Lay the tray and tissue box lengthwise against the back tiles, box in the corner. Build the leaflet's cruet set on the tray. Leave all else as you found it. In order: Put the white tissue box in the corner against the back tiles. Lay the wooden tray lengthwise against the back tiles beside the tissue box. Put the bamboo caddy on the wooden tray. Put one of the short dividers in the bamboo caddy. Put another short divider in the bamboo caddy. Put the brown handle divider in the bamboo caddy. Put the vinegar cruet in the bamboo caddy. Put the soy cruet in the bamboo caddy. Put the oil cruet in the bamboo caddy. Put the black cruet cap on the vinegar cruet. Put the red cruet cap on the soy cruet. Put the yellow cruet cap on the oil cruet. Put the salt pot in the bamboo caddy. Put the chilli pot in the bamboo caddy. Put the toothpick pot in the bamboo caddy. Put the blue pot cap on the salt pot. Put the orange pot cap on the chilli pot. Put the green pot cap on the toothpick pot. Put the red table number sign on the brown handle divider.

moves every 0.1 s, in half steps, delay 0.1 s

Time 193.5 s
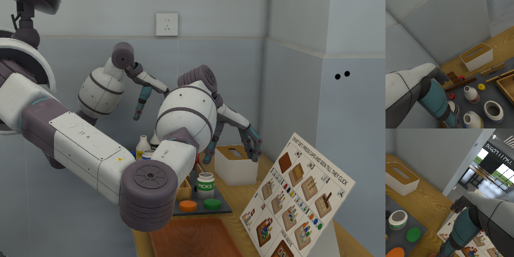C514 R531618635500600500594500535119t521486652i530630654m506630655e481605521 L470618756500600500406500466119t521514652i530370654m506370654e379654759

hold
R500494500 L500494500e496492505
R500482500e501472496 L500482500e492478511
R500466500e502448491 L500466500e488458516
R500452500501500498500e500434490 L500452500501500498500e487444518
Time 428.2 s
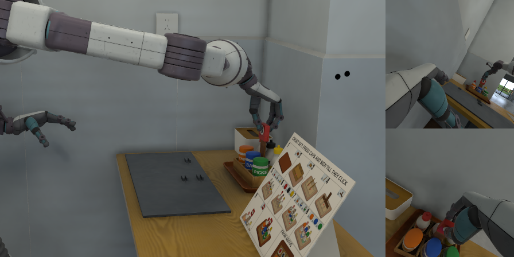C514 R568618727502600503598498519011t521541652i534572655m509574654e496545615 L382634743584538462450529418119t521514652i530370654m506370654e217607707

R498504502t502520493i498490496m499490496
R498502502t500502500i500499500m500499500 L502500500
Rt500499500i500501500m500501500
hold
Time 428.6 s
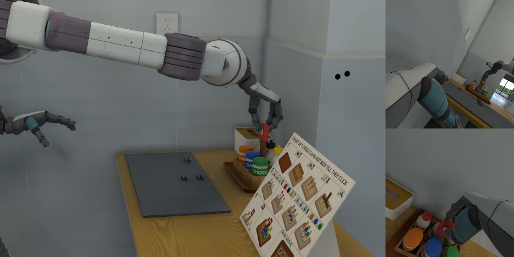C514 R567618727502600502598498520014t521539653i534573655m509574654e496545615 L383634743584538462451529418119t521514652i530370654m506370654e217607707

R500502500t500500499i500501500m500501500
Ri500501500m500501500
Rt500497500i500505500m500505500
R500496500t501492500i500511499m500509499
R500476500t501489501i499513500m500511500
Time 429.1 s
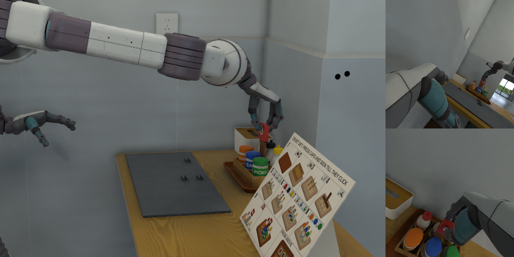C514 R567618727502600502598498520017t521538652i534575655m509576655e496545615 L382633743584538462451529418119t521514652i530370654m506370654e217607707

R496452499
R473440490500498500500t500496500
R447442479498496502500t500499500
R422450467498494502500m500501500e494472440
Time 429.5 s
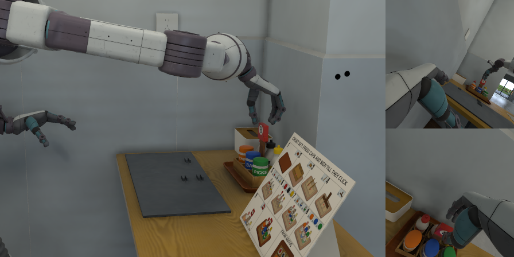C514 R566610727502600503598498520039t522528653i533588655m509588654e496542613 L383633743584538462451529418119t521514652i530370654m506370654e217607707

R409456463498494502500e491472434
R399466459498494502500e487478431
R397470461497492504500e486484437
R401468461497492504500e485484441
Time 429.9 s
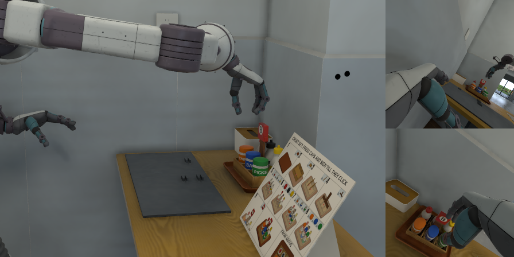C514 R551601721502600502597498523040t522528653i533588655m509588654e494537600 L383633743584538462451529418119t521514652i530370654m506370654e217607707

R407470464497494504500e486484449
R424476471497496504500
R447480479497496504500
R472492487
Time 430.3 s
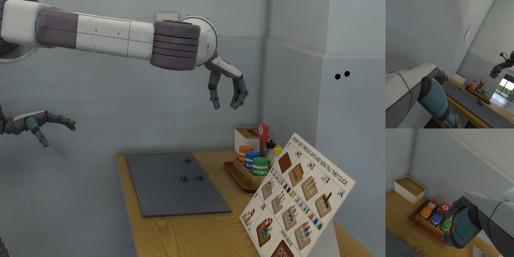C514 R531594712501600501596499528040t522528653i533588655m509588654e491535589 L383633743584538462451529418119t521514652i530370654m506370654e217607708

R487498496
hold
hold
hold
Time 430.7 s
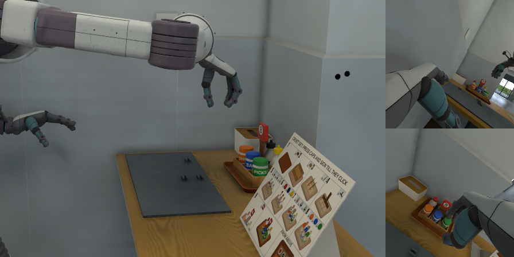C514 R527593711500600500596500529040t522528653i533588655m509588654e491534587 L383634743584538462450529418119t521514652i530370654m506370654e217607707

hold
hold
hold
hold
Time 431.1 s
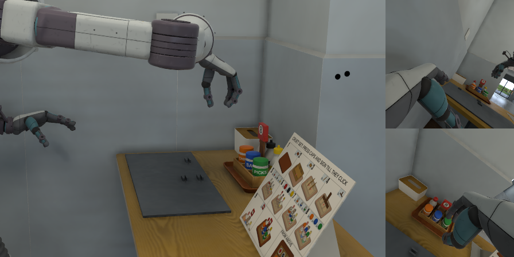C514 R526593711500600500596500529040t522528653i533588655m509588654e491534587 L382634743584538462451529418119t521514652i530370654m506370654e217607707

hold
hold
hold
hold
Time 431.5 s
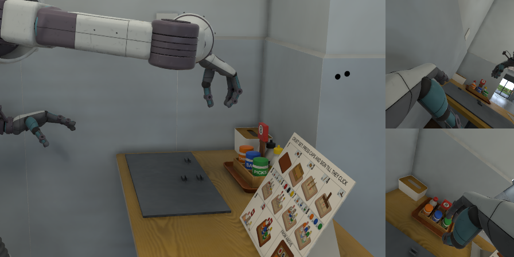C514 R527593711500600500596500529040t522528653i533588655m509588654e491534587 L383634743584538462450529418119t521514652i530370654m506370654e217607707

done
